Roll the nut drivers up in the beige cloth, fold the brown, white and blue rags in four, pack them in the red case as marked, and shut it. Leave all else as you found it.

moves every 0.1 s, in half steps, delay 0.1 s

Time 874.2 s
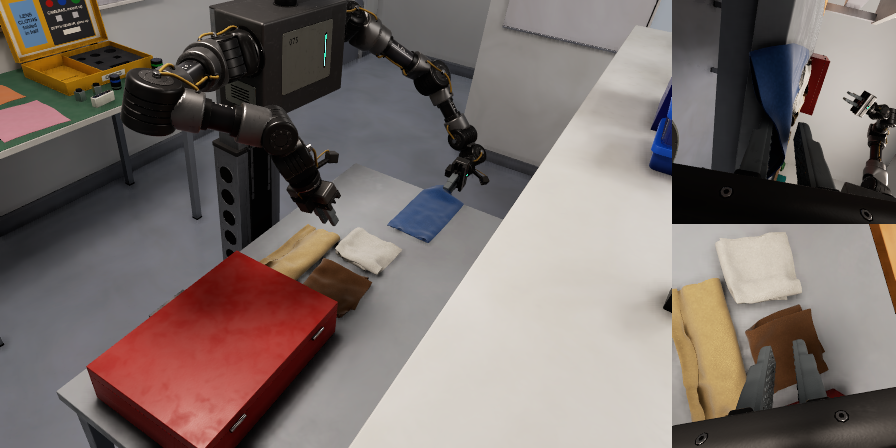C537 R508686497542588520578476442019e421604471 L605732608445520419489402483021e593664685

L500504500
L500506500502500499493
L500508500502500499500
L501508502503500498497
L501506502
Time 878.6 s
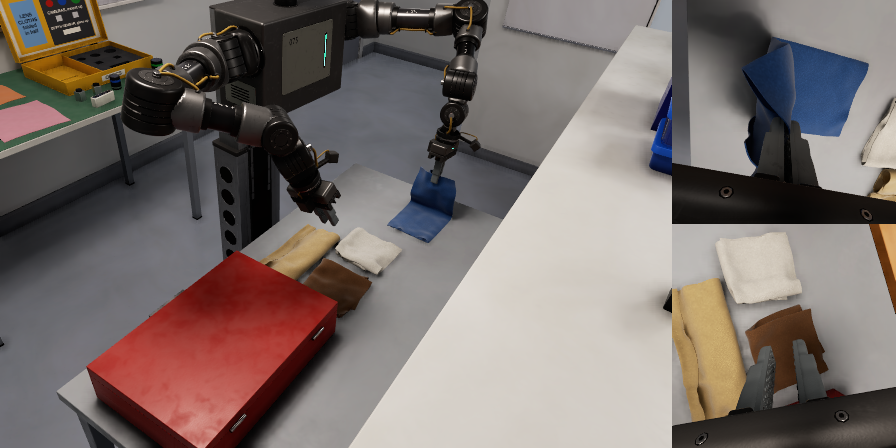C537 R508686497542588520578476442019e421604471 L588707583490598485445482419003e604603642

L478508471518500487500
L478510471518500487500
L481510472520500487500
L482510473520500487500
L482512473518500487500
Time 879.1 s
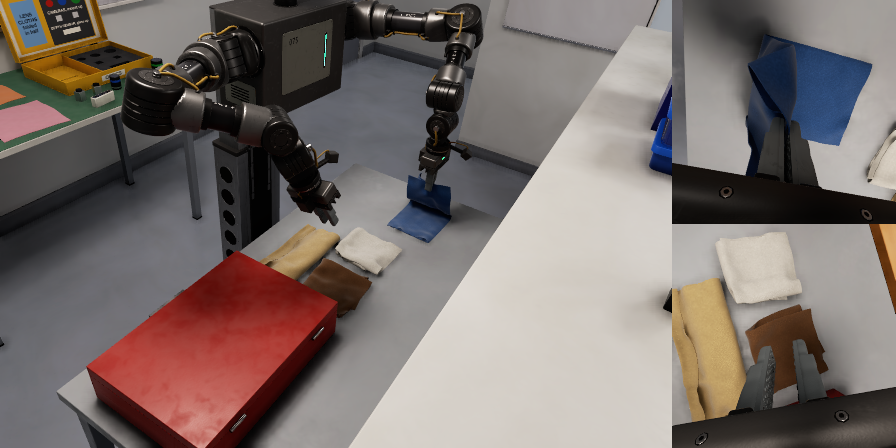C537 R508686497542589520578476442019e421604471 L583709576501600502444502417003e594603620

L482516476513500490500
L482518476508500494500
L483520478506500495500
L483522478506500495500
L486524478506502495500
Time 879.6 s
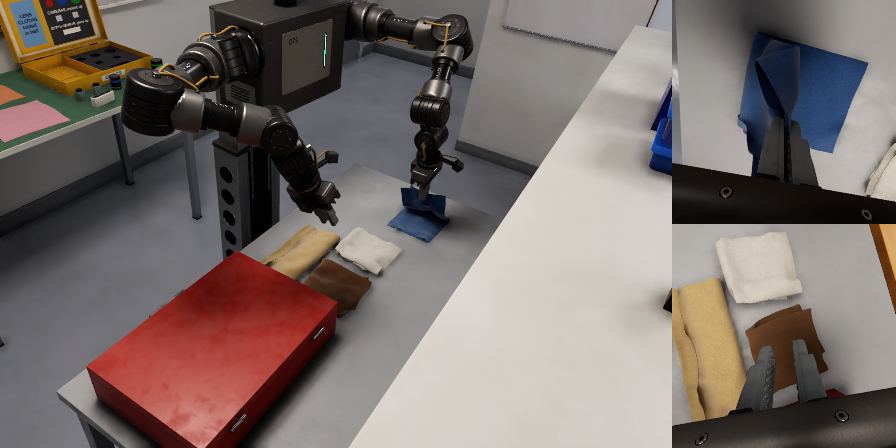C537 R507686497542588520578476442019e421604471 L578713569509599514445516418003e584607605

L487526480506502495500
Re500498500 L486526481506500495500e474538472
L487526482505500496500
L489524486505500496500
L490522487505500496500
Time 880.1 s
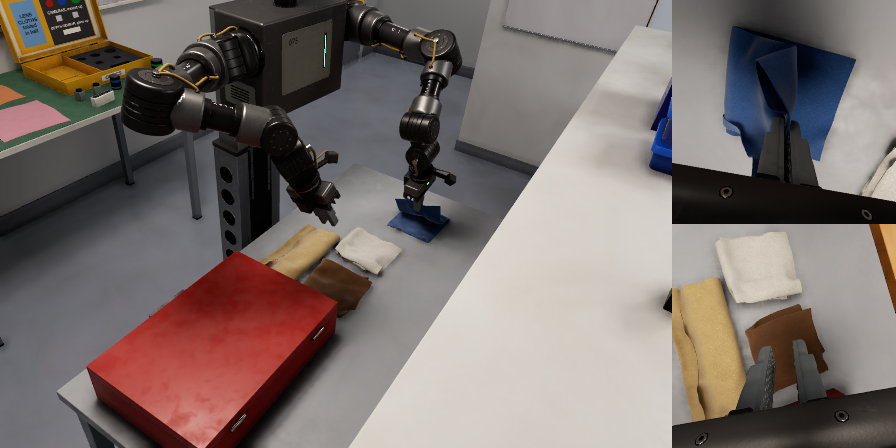C537 R507686497542588520578476442019e421603471 L574720564513597520445524420003e577616597

L490522487504500495500
L492522489503500498500
L494520489503500498500
L496520491503500498500
L494518492
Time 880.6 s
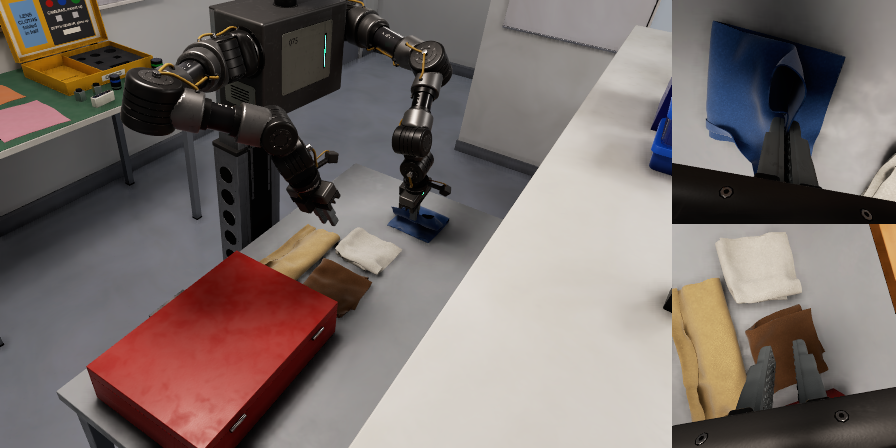C537 R507686497542588520578476442019e421603471 L572726560515596523446528421003e570621592

L495516494
L498516497e495524496
L499514498e497522500
L500506500e500514500
hold
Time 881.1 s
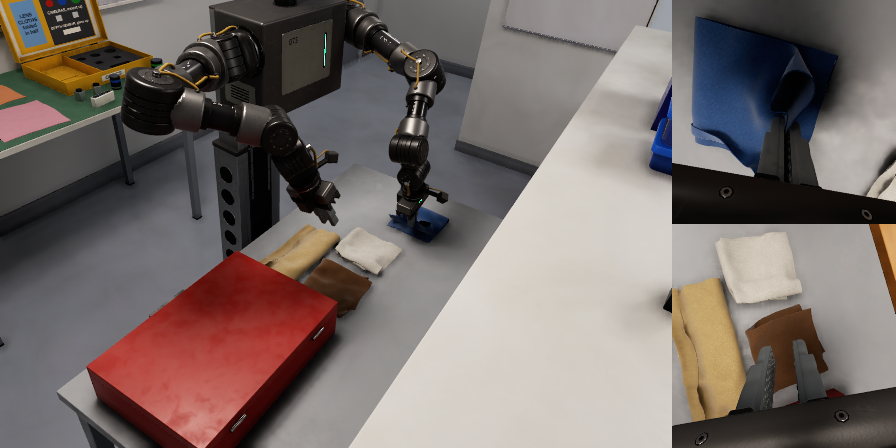C537 R507686497542588520578476442019e421603471 L571730559516596524446529421003e567627590

hold
hold
L500500500500500500510
L499500498498500501509
L498502497497500502500
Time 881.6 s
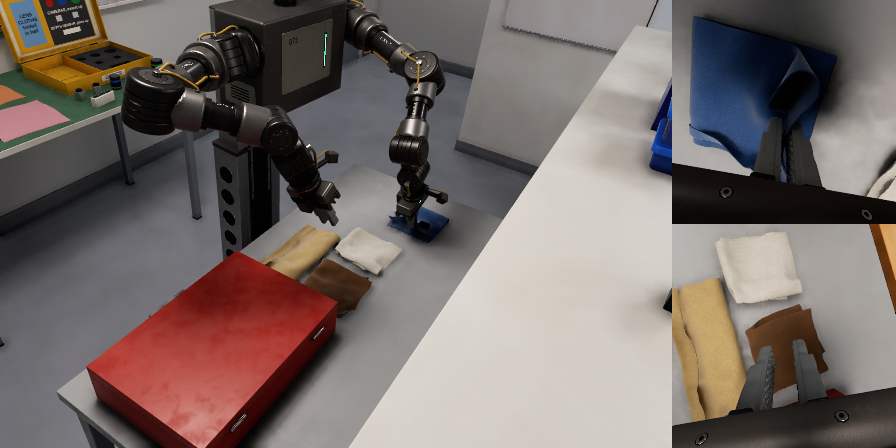C537 R507686497542588520578476442019e421603471 L571730559516596524446529421012e567627590

L496500495497500502506
L495500494497500502500
L495500494497500502512
L494502492
L494502492496500501500
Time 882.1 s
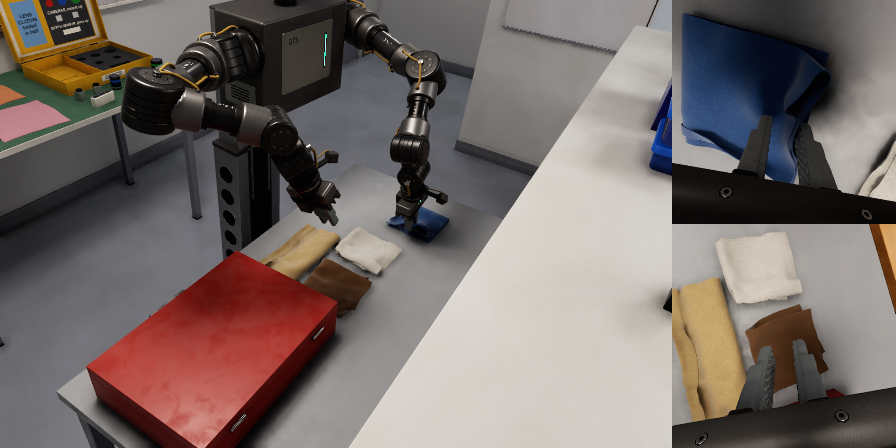C537 R507686497542588520578476442019e421603471 L570731558514597522446526420024e568627591

L493502490
L492502489497500502500
L489502486
L490502483497500502503
L487502482
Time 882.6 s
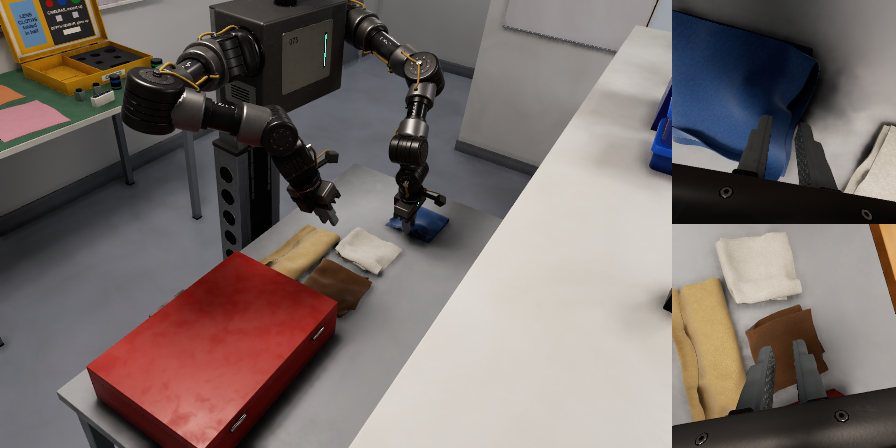C537 R508686497542588520578476442019e421603471 L568731555513597519445523420024e567628590

L488502484497498502500
L488500484497500502500
L488496484497500502500
L489490486495500504500
L493484490494500502505
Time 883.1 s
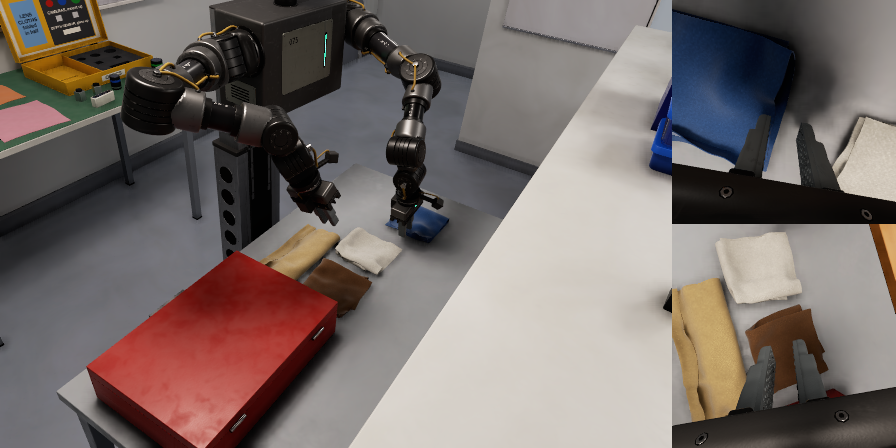C537 R508686497542588520578476442019e421603471 L565731550511598517445520419027e564629589

L499474496492500503500
L501464502490500507504
L505448504489500508500
L506440508489500508504
L506440511490500507500
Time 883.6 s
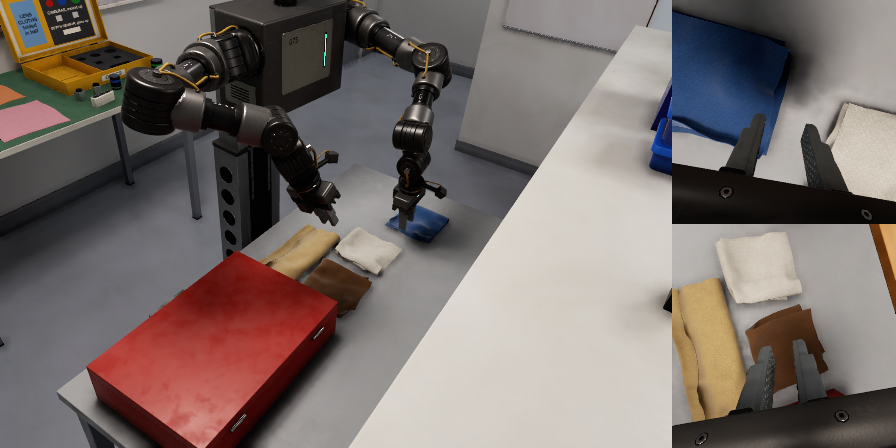C537 R508686497542588520578476442019e421603471 L565722549506599509444511418040e571622593

L508450514490500507505
L513462520492500506500
L519472528494500505504
L526478538495500504500
L531480544495500504504
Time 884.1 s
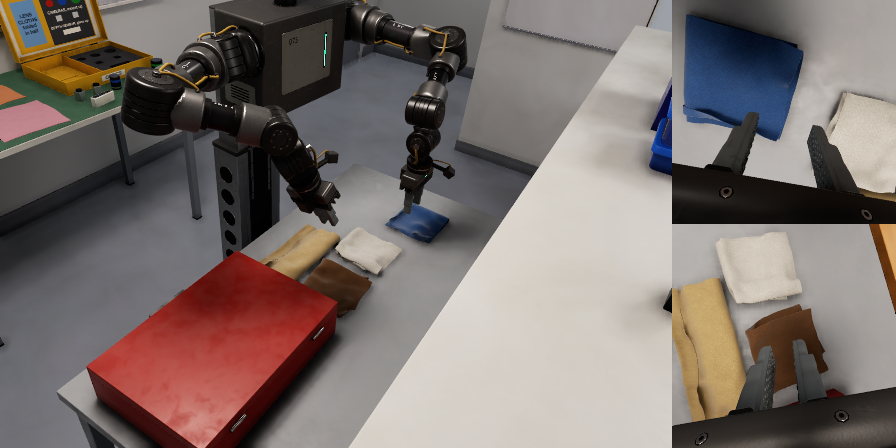C537 R507686497542588520578476442019e421603471 L568711554501600501444502417049e583613604

L534480552496500505500
L535482554496500505505
L534486552495500504500e540482563
L530488547495500504504
L526492538495500504500
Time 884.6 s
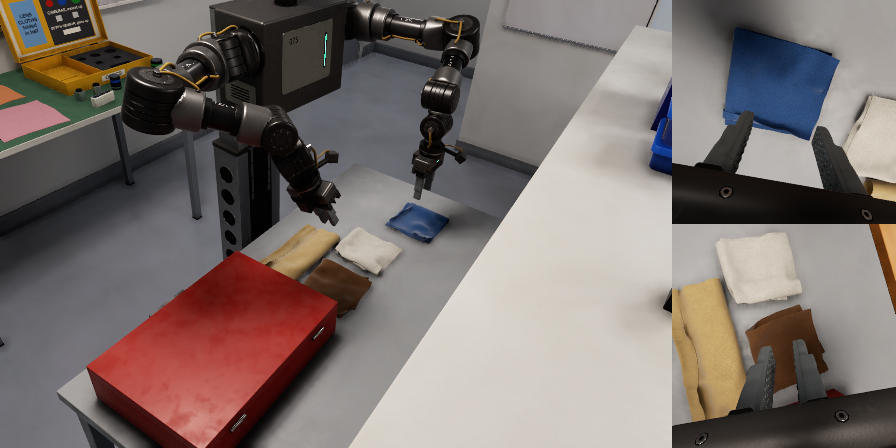C537 R508686497542588520578476442019e421603471 L576707567498600497444496417062e594609619

L519494528495500504500
L512498516
hold
hold
hold
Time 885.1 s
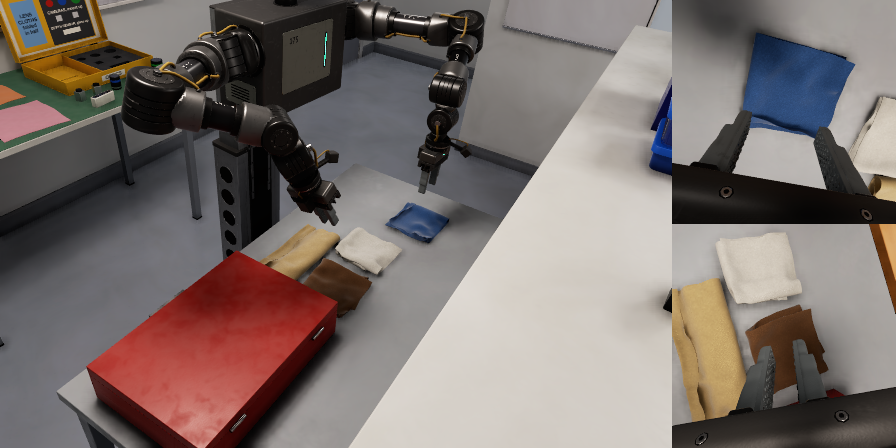C537 R508686497542588520578476442019e421603471 L580706572496600494444493417062e599608628

L500514503502500499500
L501530504503500498500
L501544504505500496500
L500552503
L500556503503498498500
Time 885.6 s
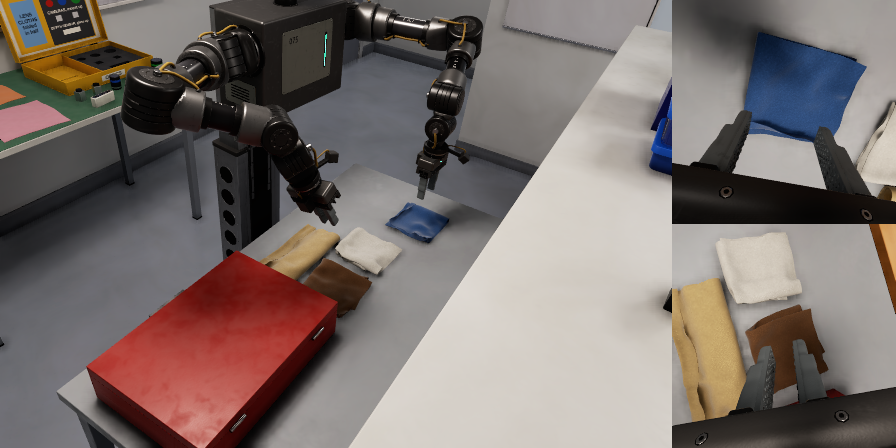C537 R508686497542588520578476442019e421603471 L580712573498600497444496417062e598612626

L501556504506500498500
L502552503505500496500
L501546502503500498500
L500542503
L500536500
